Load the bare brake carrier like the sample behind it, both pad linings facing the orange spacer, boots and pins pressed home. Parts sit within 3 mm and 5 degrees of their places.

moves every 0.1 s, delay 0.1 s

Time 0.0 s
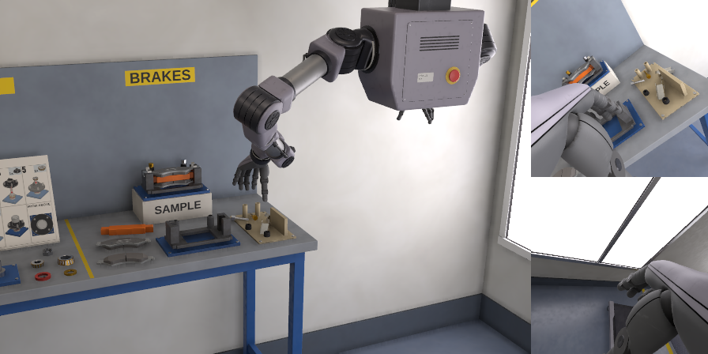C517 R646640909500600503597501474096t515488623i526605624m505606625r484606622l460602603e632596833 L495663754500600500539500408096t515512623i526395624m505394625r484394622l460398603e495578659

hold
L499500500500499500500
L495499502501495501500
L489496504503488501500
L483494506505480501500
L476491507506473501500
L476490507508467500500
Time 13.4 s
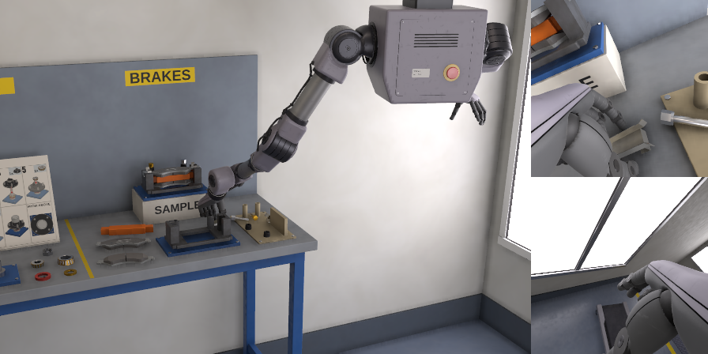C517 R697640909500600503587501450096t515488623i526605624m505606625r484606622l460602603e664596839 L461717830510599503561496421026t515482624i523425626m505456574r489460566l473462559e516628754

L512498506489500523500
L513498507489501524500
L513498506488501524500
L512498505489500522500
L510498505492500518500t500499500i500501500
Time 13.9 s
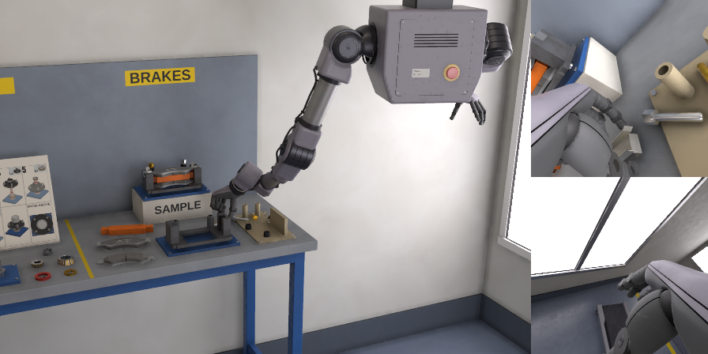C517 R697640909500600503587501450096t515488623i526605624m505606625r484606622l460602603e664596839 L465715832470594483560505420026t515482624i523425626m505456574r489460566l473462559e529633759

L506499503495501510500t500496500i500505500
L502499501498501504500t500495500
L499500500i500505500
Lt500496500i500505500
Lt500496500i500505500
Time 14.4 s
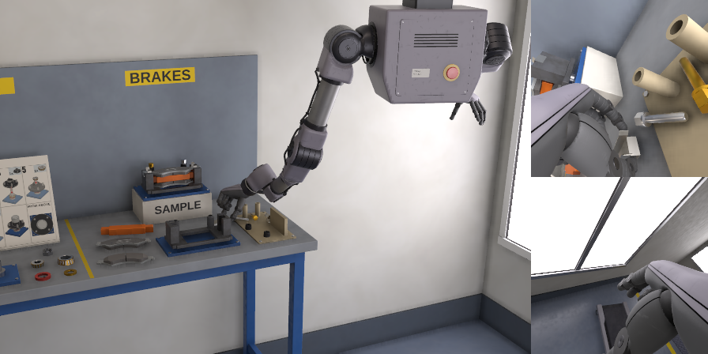C517 R697640909500600503587501450096t515488623i526605624m505606625r484606622l460602603e664596839 L467715833459588478559508420019t515478624i522431626m505456574r489460566l473462559e531633761

Lt500496500i500506500
Lt500496500i500506500
Lt500496500i500506500
Li500504499
Lt501489497i499511496m500500498r500500498l500500498
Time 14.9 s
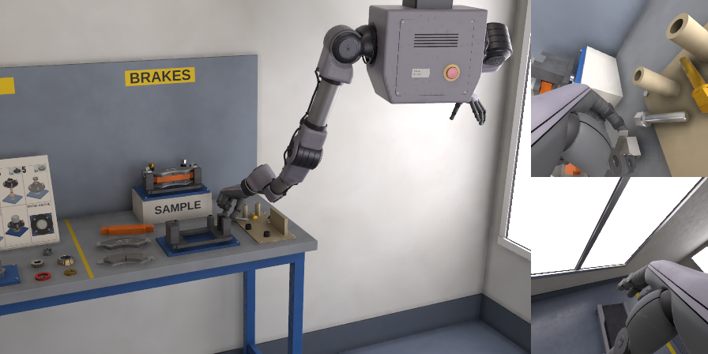C517 R697640909500600503587501450096t515488623i526605624m505606625r484606622l460602603e664596839 L467715833459588478559508420012t515474625i522437626m505456574r489460566l473462559e531633761

Lt502481494i499518492m500500497r500500497
Lt502478493i498520491m500500497l500500497
Lt503478493i498521491m500500497r500500497
Li498521492m500500497r500500497l500500498
Lt505479494m500500497l500500498
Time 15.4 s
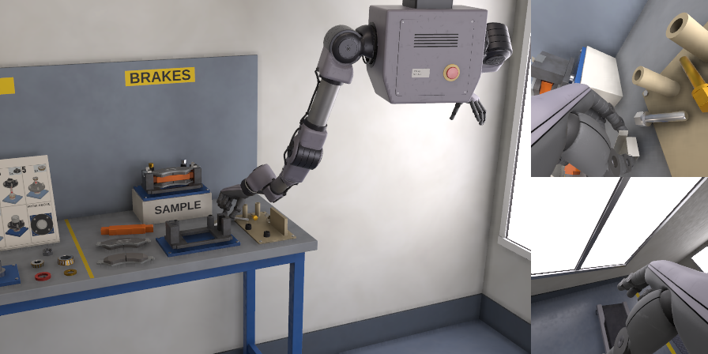C517 R697640909500600503587501450096t515488623i526605624m505606625r484606622l460602603e664596839 L467715833459588478559508420010t513472624i522438625m505456570r489460562l473462556e531633761

Lm500500497r500500497l500500498
L500499500
L500493500m500500497r500499497l500499498
L500484500
L498469497499498497500t506479493m500500497r500499498l500499498
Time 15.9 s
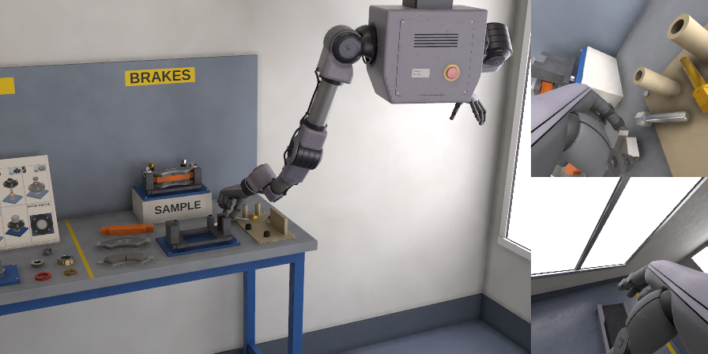C517 R697640909500600503587501450096t515488623i526605624m505606625r484606622l460602603e664596839 L467713833459588478559508419010t513472624i522438626m505456566r488459558l473462553e531633758

L496455493498495492500
L494451486498492484500
L493456479498490475500m500499499r500498499l500499499
L493463474500491470500
L492469472502492468500
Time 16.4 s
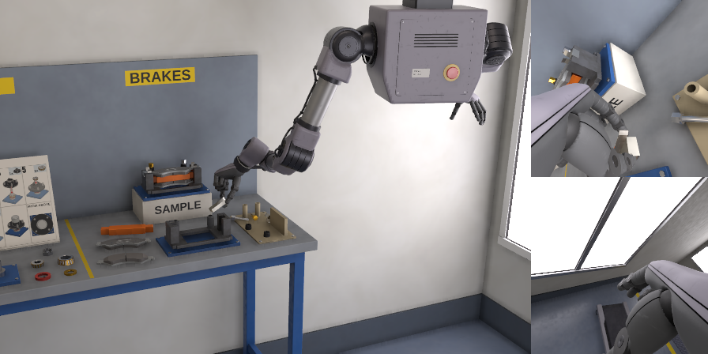C517 R697640909500600503587501450096t515488623i526605624m505606625r484606622l460602603e664596839 L466690825492596474568486428010t514472624i522438626m505455563r488457556l472461551e515627744

L493477471505494468500
L493481470509495468500
L493486471511496471500
L494490474512496474500
L495493477513497477500
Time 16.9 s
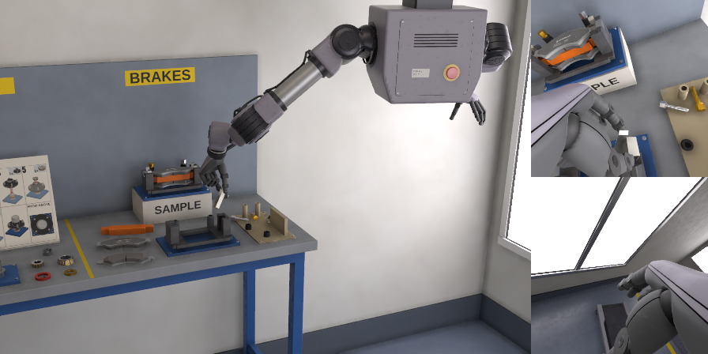C517 R697640908500600503587501450096t515488623i526605624m505606625r484606622l460602603e664596839 L465682812538591487560465429010t514472624i522438626m505455563r488457556l472460551e484594728

L493495479512497480500
L493498480512496483500
L493500481512496485500
L494505484511497487500
L496507488509498489500
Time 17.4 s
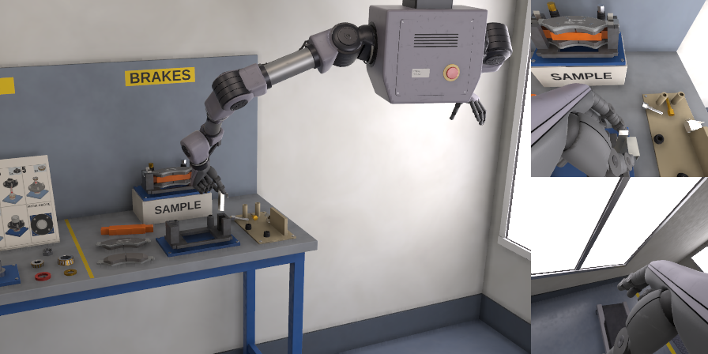C517 R697640909500600503587501450096t515488623i526605624m505606625r484606622l460602603e664596839 L463681802565575508552463423010t514472624i522438626m505455563r488457556l472460551e478582729

L499506493505499493500
hold
hold
L500500500500500500500
hold
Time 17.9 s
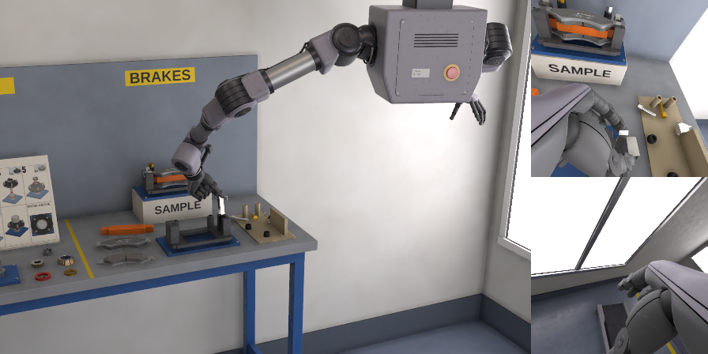C517 R697640909500600503587501450096t515488623i526605624m505606625r484606622l460602603e664596839 L463682800571569514550463422010t514472624i522438626m505455563r488457556l472460551e480586729

hold
L501503501501499501500t506480494i498522491l500499499
L501506502501498502500
L501507502501498501500
L500506503
L500506501503500501500
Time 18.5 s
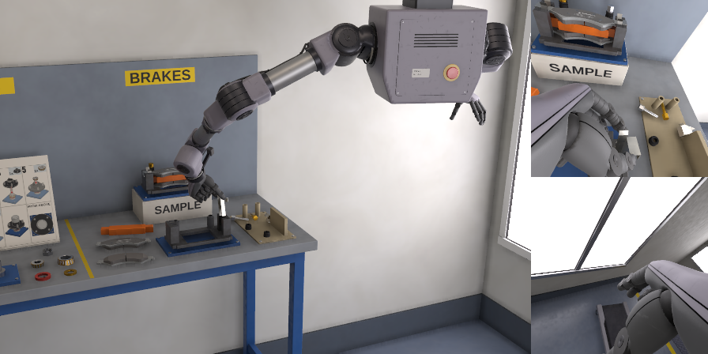C517 R697640909500600503587501450096t515488623i526605624m505606625r484606622l460602603e664596839 L463685801570570516553465422010t516472624i522438626m505455563r488457556l472459550e481588729

L501505498507500503500
L502506493510500505500
L503508491512500505500
L504511492511500505500
L504514493509499504500
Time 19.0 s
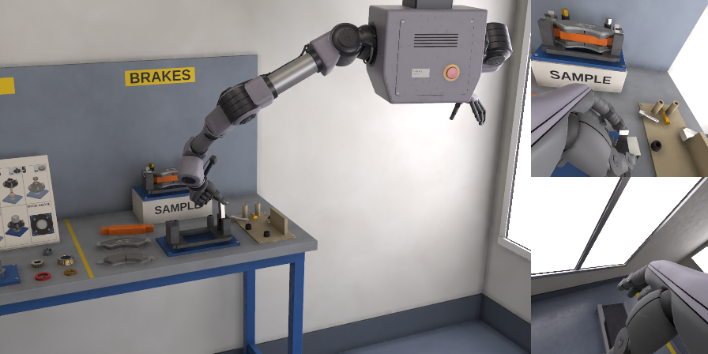C517 R697640909500600503587501450096t515488623i526605624m505606625r484606622l460602603e664596839 L464689798565571528554483418010t516472624i522438626m505455563r488457556l472459550e484592726

L503516496
L503517499
L502516501
L502514500t503484496i499517494
L501508500t501495499i499506498
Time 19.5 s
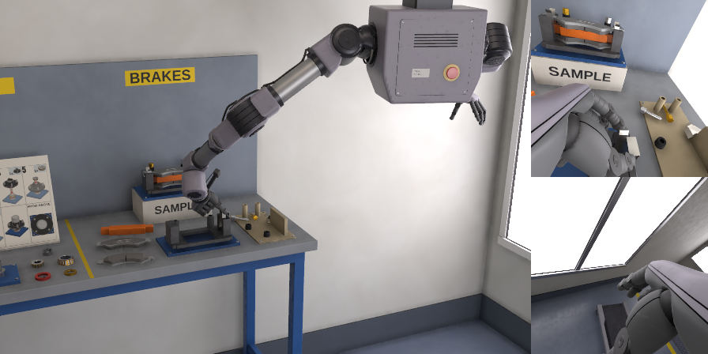C517 R697640909500600503587501450096t515488623i526605624m505606625r484606622l460602603e664596839 L465697798563571531555487418010t515472624i522438626m505455563r488457556l472459550e489601728

L501503499t500501500i500499500
L500501500
L500501500
Lt501500500
Lt501502500i500499500
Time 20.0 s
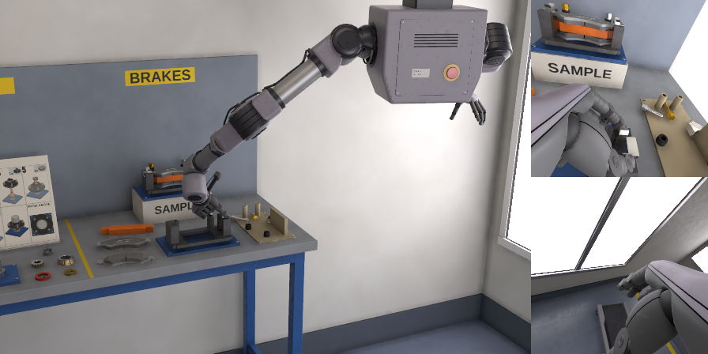C517 R697640909500600503587501450096t515488623i526605624m505606625r484606622l460602603e664596839 L465698798563571531555487418013t515474624i522436626m505455563r488457556l472459550e489601729

Lt501506500i501494500m500500502r500501502l500501501
Lt501510500i501489499m500501506r500501505l500501504
Lt500507500m500502507r500501505l500501504
Lt500502500m500501507r500501505l500501504
Li500499500m500500506r500501505l500501504
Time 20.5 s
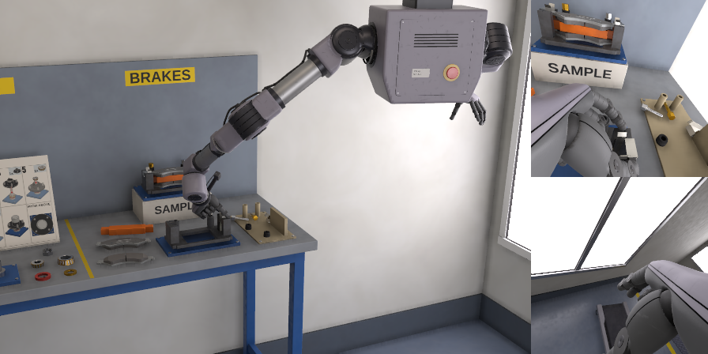C517 R697640909500600503587501450096t515488623i526605624m505606625r484606622l460602603e664596839 L465697798563571531555487418026t515483624i523425625m505457570r488458561l473461554e489601729

Lt500498500i500502500r500501504l500501504
Lr500501503l500501504
Lr500501502
hold
hold
L495489497
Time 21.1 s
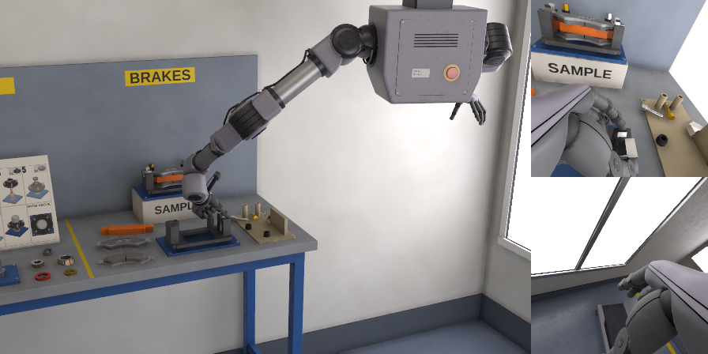C517 R697640909500600503587501450096t515488623i526605624m505606625r484606622l460602603e664596839 L465697798563571531555487418024t516481624i523427625m505456574r489460566l473462559e489601729

L492478497499501500500t499501500i500499500
L498471504492506501500
L511472514484510501500
L521482521481511502500
L524492522481510504500
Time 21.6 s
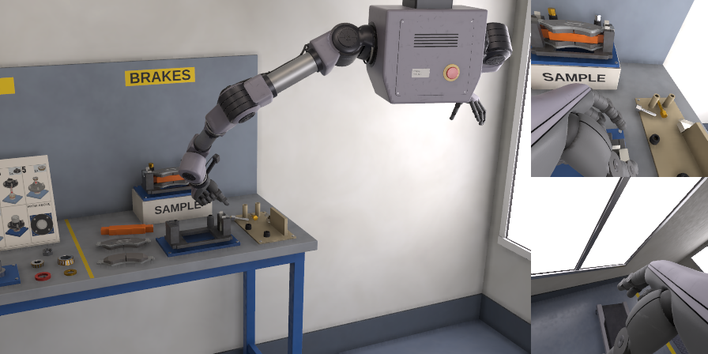C517 R697640909500600503587501450096t515488623i526605624m505606625r484606622l460602603e664596839 L468686801564576510545472415025t515481624i523426625m505456574r489460566l473462559e481587727

L525499522483509506500
L526501524482509509500
L528504526481509512500
L530506527481509516500
L534508529483509521500
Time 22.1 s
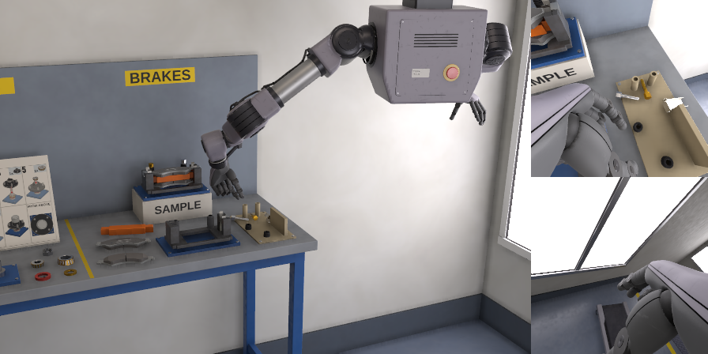C517 R697640909500600503587501450096t515488623i526605624m505606625r484606622l460602603e664596839 L481687812549583474539452421025t515481624i523426625m505456574r489460566l473462559e492607732

L539509532485509526500
L542510532489508529500
L541511529494507531500
L540513526499506533500
L541515524503506534500
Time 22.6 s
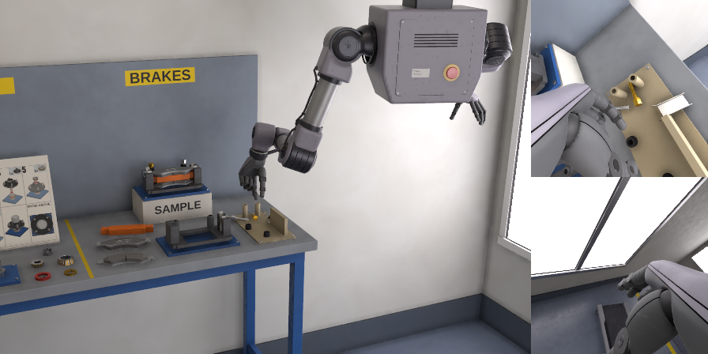C517 R697640909500600503587501450096t515488623i526605624m505606625r484606622l460602603e664597839 L499692827500591458553464423025t515481624i523426625m505456574r489460566l473462560e536635751

L539517523508506534500
L537519521513506533500
L533522518514506528500
L526524512512506520500
L516520508509505512500
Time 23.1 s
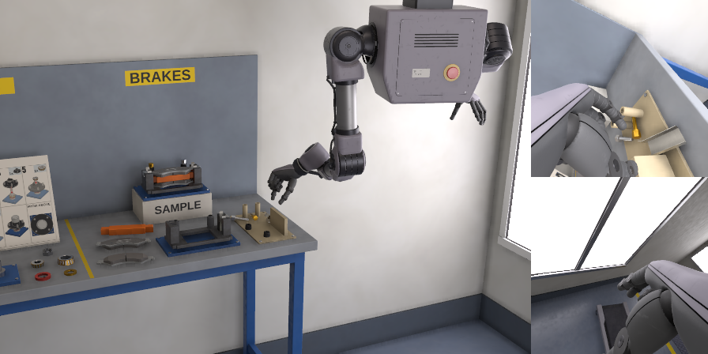C517 R697640909501600503587501450096t515488623i526605624m505606625r484606622l460602603e664596839 L514700839451584477554509417025t515482624i523426625m505456574r489460566l473462560e565637753

L507512502
L502506499501502501500
hold
hold
hold
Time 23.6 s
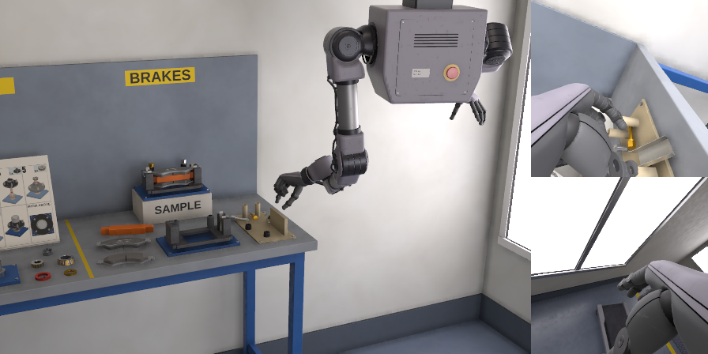C517 R697640909500600503587501450096t515488623i526605624m505606625r484606622l460602603e664596839 L516703840447583482551515416025t515482624i523426625m505456574r489460566l473462560e565637753

hold
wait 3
L497509498498500500500
L494518498497499500500
L491523498
L491525497499500500500
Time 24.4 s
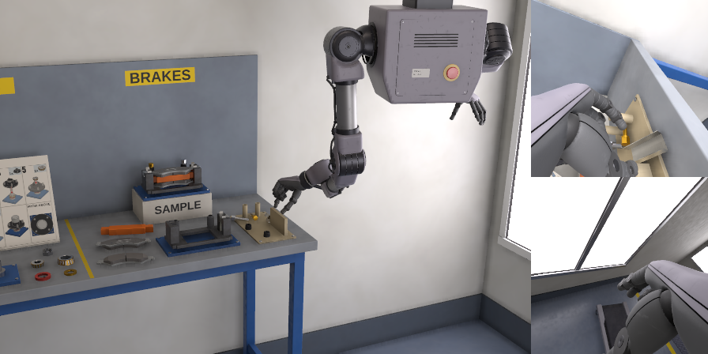C517 R697640909500600503587501450096t515488623i526605624m505606625r484606622l460602603e664596839 L514709839447582479552513416025t515482624i523426625m505456574r489460566l473462560e562637756

L492522496499500500500
L494515497
L497508499
hold
hold
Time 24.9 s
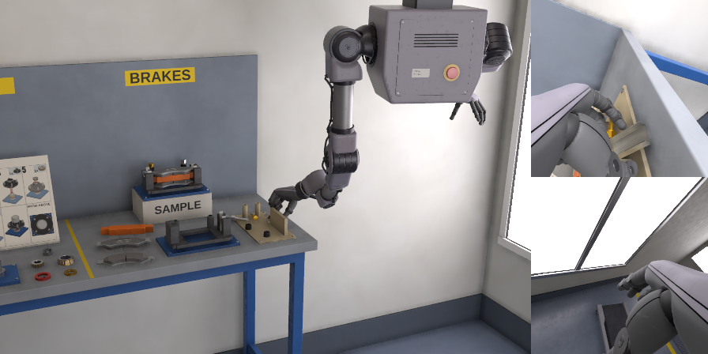C517 R697640909500600503587501450096t515488623i526605624m505606625r484606622l460602603e664596839 L511716838447582479552512415025t515481624i523426625m505456574r489460566l473462560e559637759

Lt500498500
Lt501495500i500504500
hold
Lt500496500
Lt500496500i500503500
Li500503500
Lt500496500i500503500
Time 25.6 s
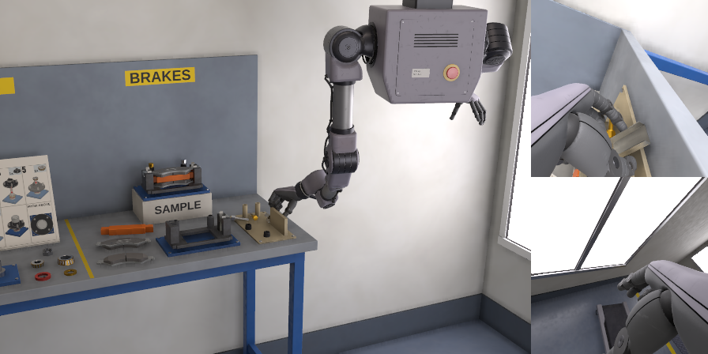C517 R697640909500600503587501450096t515488623i526605624m505606625r484606622l460602603e664596839 L511716837447582479552512415017t515475624i522431625m505456574r489460566l473462560e559637759

Lt500496500i500503500
Lt500496500i500503500
Lt500496500i500503500
Lt500499500i500500501
Lt501492498i500507498m500500499r500500499l500500499
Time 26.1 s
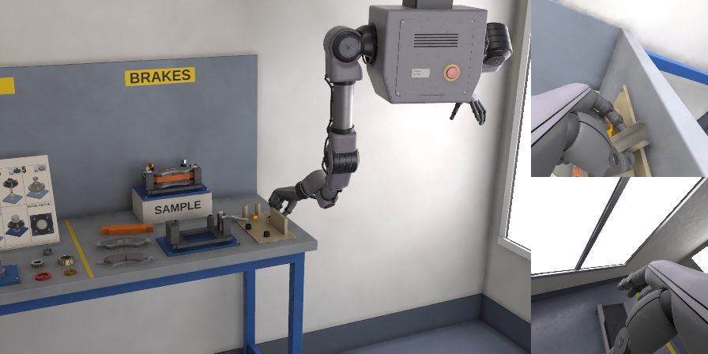C517 R697640909500600503587501450096t515488623i526605624m505606625r484606622l460602603e664596839 L511716837447582479552512415011t515471625i522433626m505456574r489460566l473462560e559637759

Lt502484495i499515495m500500497r500500497l500500497
Lt502480493i498520492
Lm500500497r500500497
Lt503480494i498520493m500500497r500500497l500500498
Lm500500497l500500498
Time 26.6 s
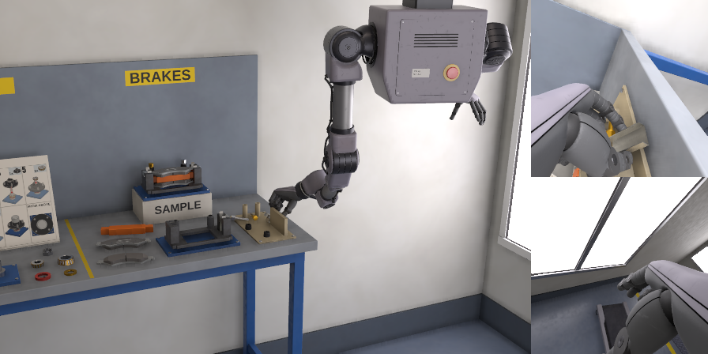C517 R697640909500600503587501450096t515488623i526605624m505606625r484606622l460602603e664596839 L511716837447582479552512415008t513469624i522435625m505456570r489460562l473462556e559637759

Lt505480494m500500497r500500497l500500498
Lm500500497r500499497l500500498
hold
Lm500500497r500499498l500499498
L500500501
Lm500499498r500499498l500499498
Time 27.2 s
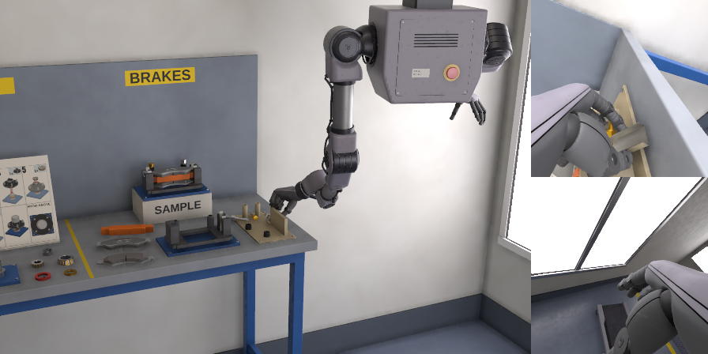C517 R697640909500600503587501450096t515488623i526605624m505606625r484606622l460602603e664596839 L511716837447582479552512415008t513469624i522435625m505456565r488459558l473462553e559637759

L501499501
hold
L500500500t505480493m500499499r500499499l500499499
hold
L499499503
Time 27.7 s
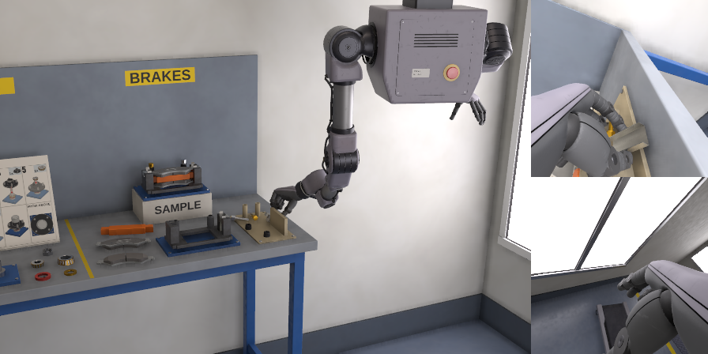C517 R697640909500600503587501450096t515488623i526605624m505606625r484606622l460602603e664596839 L511716838447582479552512415009t514469624i522435625m505455563r488457556l472460551e559637759

L498497507
L495496511
L494498513
L494495513
L496487510
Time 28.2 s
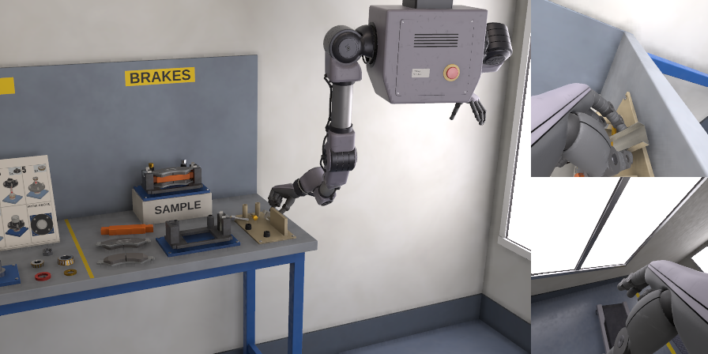C517 R697640909500600503587501450096t515488623i526605624m505606625r484606622l460602603e664596839 L509715843447582478552512415009t514469624i522435625m505455563r488457555l472460551e558636763

L497476507t506481493
L499470502
L493469498
L480475492500500498500
L466486488501500497500
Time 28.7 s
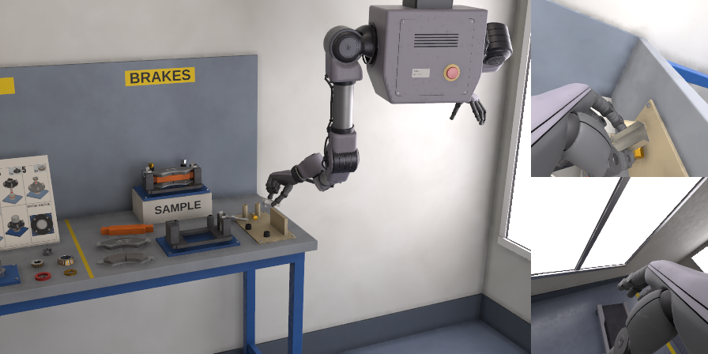C517 R697640909500600503587501450096t515488623i526605624m505606625r484606622l460602603e664596839 L505701844448583479552511415009t515469624i522435625m505455563r488457555l472460551e558637758

L457500483501499496500
L455510481501499496500
L454514481501498496500
L453516481502498496500
L454517481502498496500
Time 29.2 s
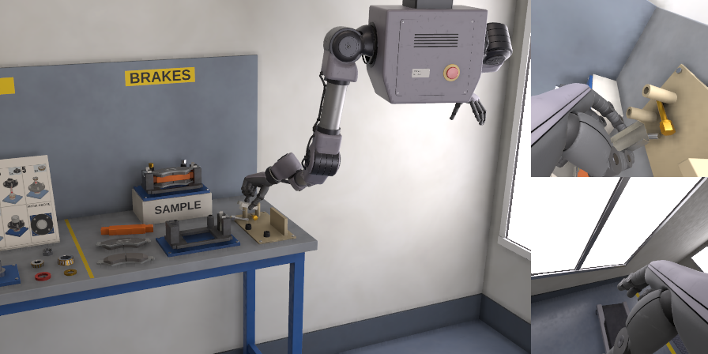C517 R697640909500600503587501450096t515488623i526605624m505606625r484606622l460602603e664596839 L482705834455587480555509417009t516469624i522435625m505455563r488457555l472460551e541636752

L461519483502498497500
L473520488502498498500
L485519493
L494512498
L499508500
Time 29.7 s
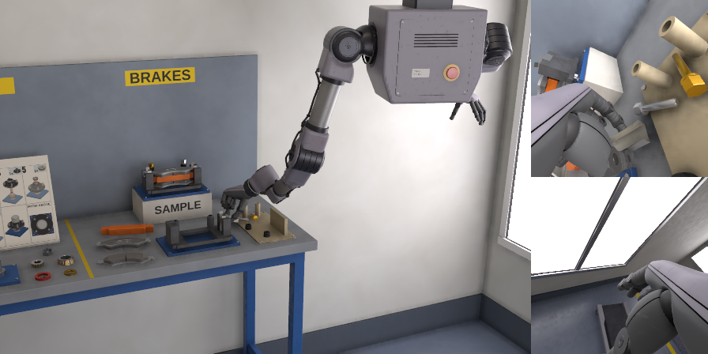C517 R697640909500600503587501450096t515488623i526605624m505606625r484606622l460602603e664596839 L470714829458589481557509419009t516469624i522435625m505455563r488457555l472460551e532634753

L500506500
L501505500t502490498i499511497
L500503500t500499500i500501500
Lt500501500i500499500
hold
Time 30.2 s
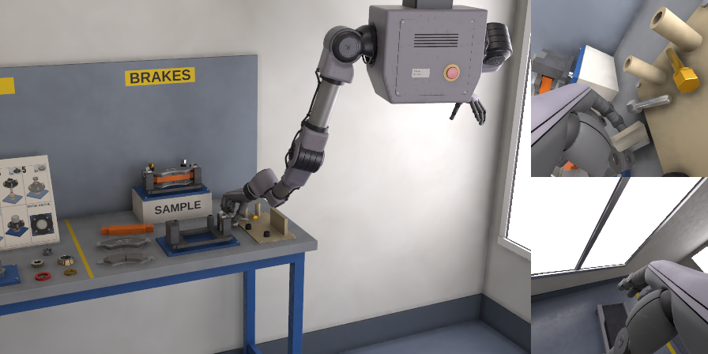C517 R697640909500600503587501450096t515488623i526605624m505606625r484606622l460602603e664596839 L470717829458589481557509418012t515471624i522433626m505455563r488457555l472460551e532634755

Lt500500499i500499500
Lt500499500i500501500
Lt500502500i500498500
Lt500508500i500494499m500501503r500501503l500501502
Lt500512500i501491500m500502507r500501505l501502505
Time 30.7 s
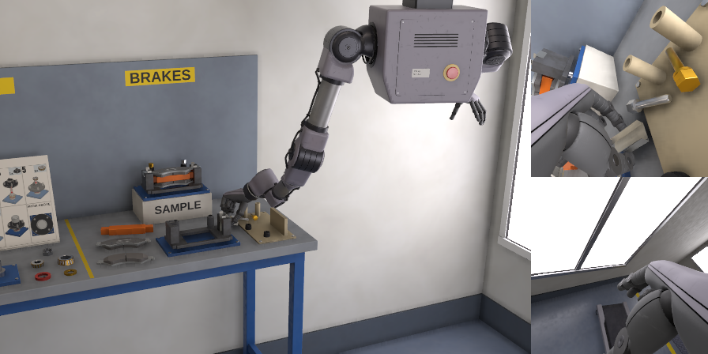C517 R697640909500600503587501450096t515488623i526605624m505606625r484606622l460602603e664596839 L470717829458589481557509418016t515474624i522431625m505455563r488457556l472460551e532634755

Lt500509500i501494500m500502507r500501506l501502506
Lt500504500i500498500m500501507r500501506l500501505
Lm500500505r500501505l500500504
Lr500501504
hold
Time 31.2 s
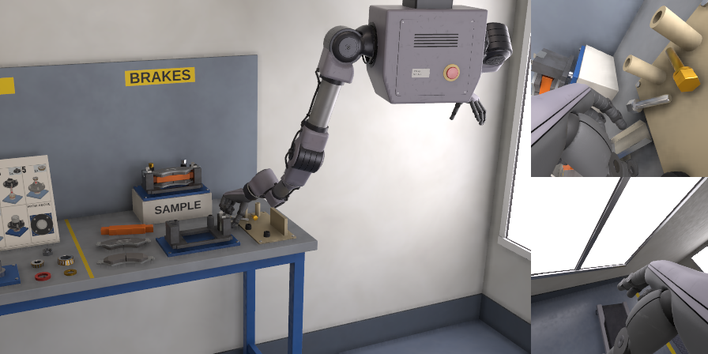C517 R697640909500600503587501450096t515488623i526605624m505606625r484606622l460602603e664596839 L470717829458589481557509418026t515482624i523425625m505457574r489460566l473462559e532634755

Lm500500501
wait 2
L497499499503499493500
L494499498506499486500
L491498496509499481500
L491498496511499478500
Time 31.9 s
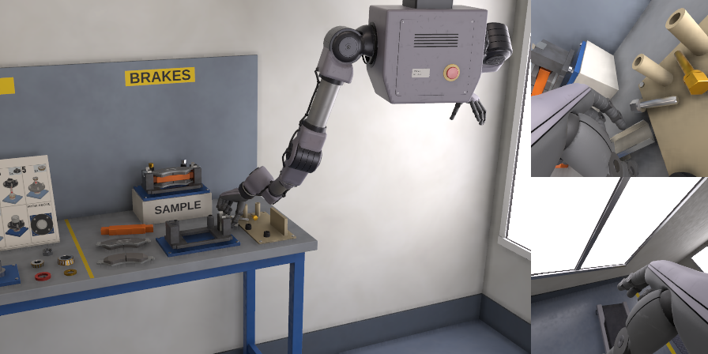C517 R697640909500600503587501450096t515488623i526605624m505606625r484606622l460602603e664596839 L468717828474596487559506420026t515482624i523425625m505457574r489460566l473462559e528633752

L491498496511499477500
L490498496511499476500
L491498496511499477500
L491499496511498477500
L492500496510498478500
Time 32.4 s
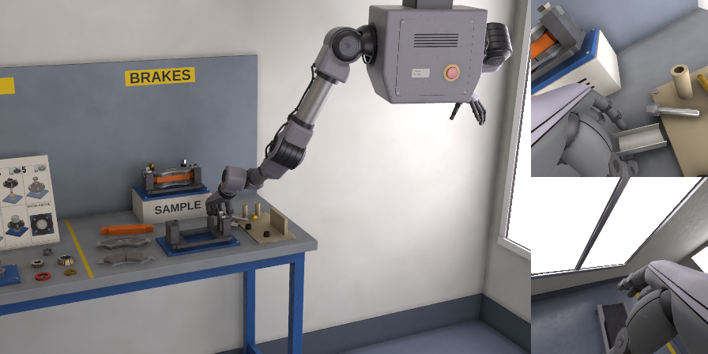C517 R697640909500600503587501450096t515488623i526605624m505606625r484606622l460602603e664596839 L465716826514599507561497421026t515482624i523425625m505457574r489460566l473462559e515627747

L492500496510499480500
L493499497509499482500
L494499497507499485500
L497499499504500491500t500497500i500503500
L499499500502500496500t500496500i500504500
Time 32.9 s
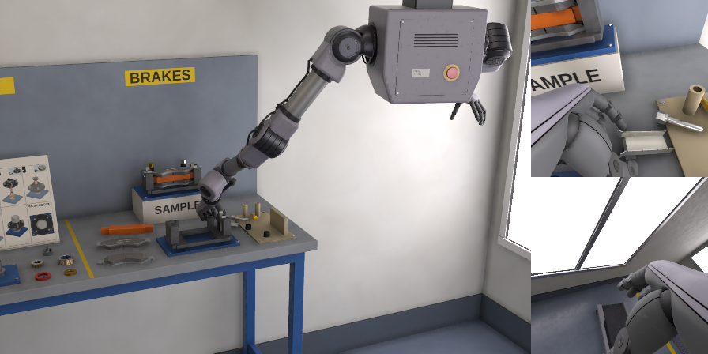C517 R697640909500600503587501450096t515488623i526605624m505606625r484606622l460602603e664596839 L462715826540590521561491421025t515482624i523426625m505457574r489460566l473462559e504620753

L501500500t500496500
Lt500496500i500504500
Li500504500
Lt500497500
Lt500497500i500504500
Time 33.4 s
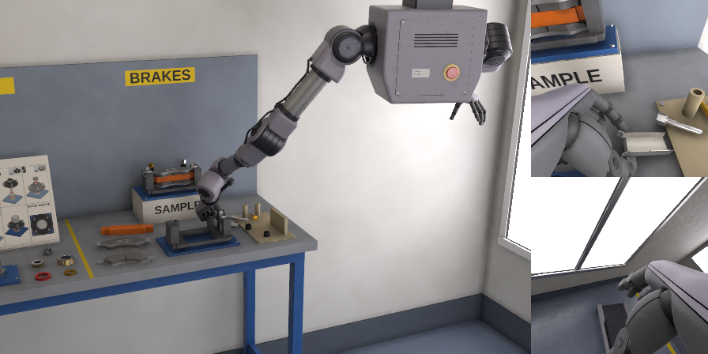C517 R697640909500600503587501450096t515488623i526605624m505606625r484606622l460602603e664596839 L462715826541589521561491421016t515476624i522432625m505457574r489460566l473462559e504620753

Lt500497500i500503500
Lt500497500i500504500
Lt500497500i500504500
Lt500499500i500499500
Lt500495499i499505499m500500499
Lt501487497i499513496m500500497r500500497l500500498
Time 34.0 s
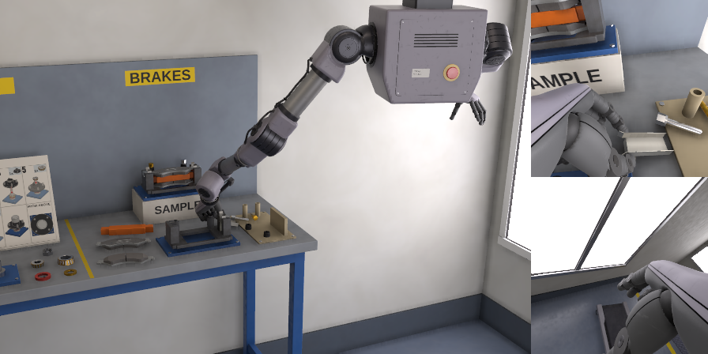C517 R697640909500600503587501450096t515488623i526605624m505606625r484606622l460602603e664596839 L462715826541589521561491421012t515473624i522435625m505457574r489460566l473462559e504620753

Lt502480493i498520492
Lt502480494m500500497r500500497l500500497
Lt503479494i498520493m500500497r500500497
Lm500500497l500500498
Lt505479494m500500497r500500497l500500498
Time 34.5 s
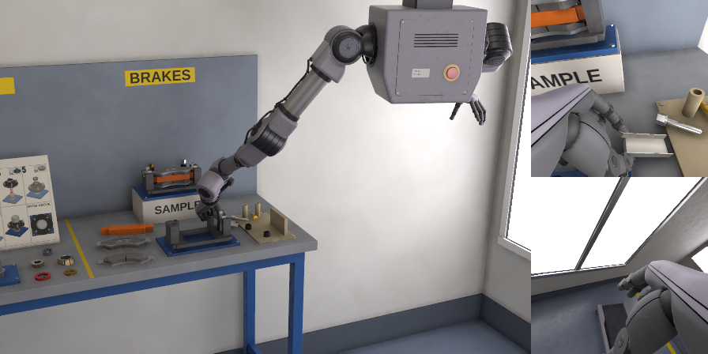C517 R697640909500600503587501450096t515488623i526605624m505606625r484606622l460602603e664596839 L462715826541589521561491421009t513471624i522437625m505457569r489460561l473462556e504620753

L500500500t505480494i498520492m500500497r500499497l500500498
L500494500
L500486500m500500497r500499497l500499498
L497472497498500502500
L493459493496501505500
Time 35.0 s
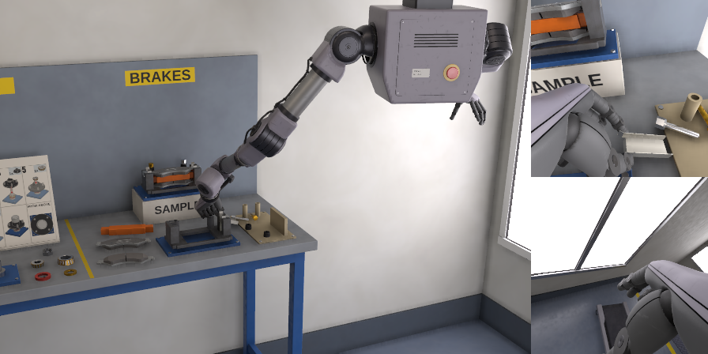C517 R697640909500600503587501450096t515488623i526605624m505606625r484606622l460602603e664596839 L462709825540590520561490421009t514471624i522437626m505457565r488458557l473461553e502618746

L488452485492502511500m500499498r500499499l500499498
L482454477488503518500
L478459471485505523500
L475468469484505525500
L473473467482505526500
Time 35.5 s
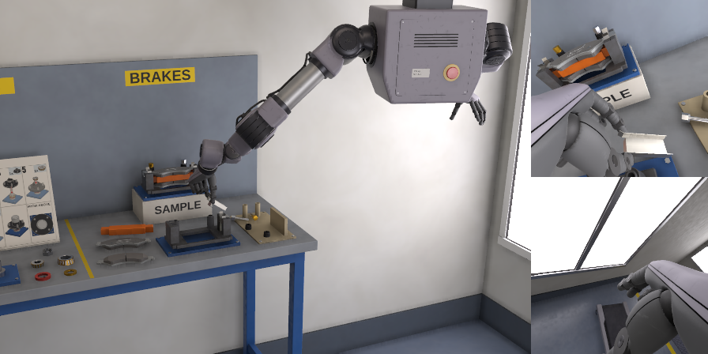C517 R697640909500600503587501450096t515488623i526605624m505606625r484606622l460602603e664596839 L450687810504600494558493419010t514471624i522437626m505456563r488457556l472460551e492604726

L472479467482505526500
L472485467482505526500
L472489466482504527500
L474493467482504526500
L474498467482505525500t506480494m500499500l500499500
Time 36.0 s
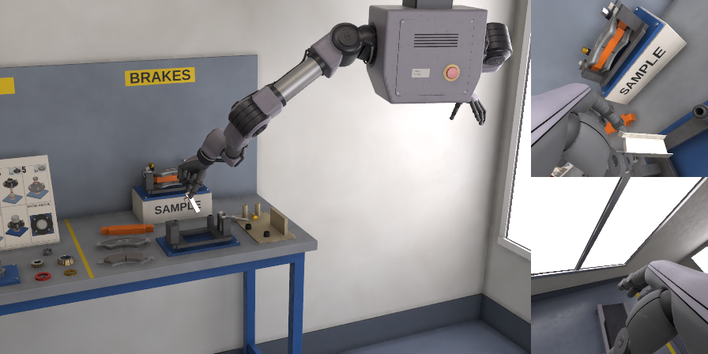C517 R697640909500600503587501450096t515488623i526605624m505606625r484606622l460602603e664596839 L435679794462587468555493417010t514471624i522437626m505456563r488457556l472460551e490599720

L477504472485504521500
L483508479490503516500
L491507489494501509500
L497504496
hold
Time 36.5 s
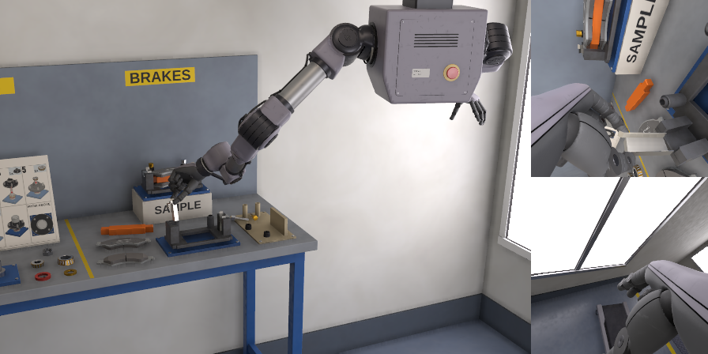C517 R697640909500600503587501450096t515488623i526605624m505606625r484606622l460602603e664596839 L427681785442569457554492416010t515471624i522437626m505455563r488457556l472460551e497606720

hold
L500503499501501502500
L500506499502501504500
L500508500
L499507503
